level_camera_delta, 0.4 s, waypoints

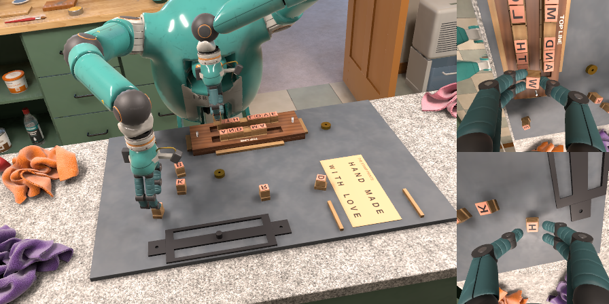R -227 672 757, 0 100 0, -11 0 -99, 31, tips 0 -25 145, 12 23 147, -12 23 147. L -88 649 1062, 2 99 -12, 4 -12 -99, 17, tips 0 18 145, 12 -16 147, -12 -17 146. Base. Camera 1605, -5 60 80, 100 9 0

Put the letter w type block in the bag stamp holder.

R500499500500500500501t500500500i500500500m500500500 L474522514499490502486t500491497i500508498m500507498 B500500499
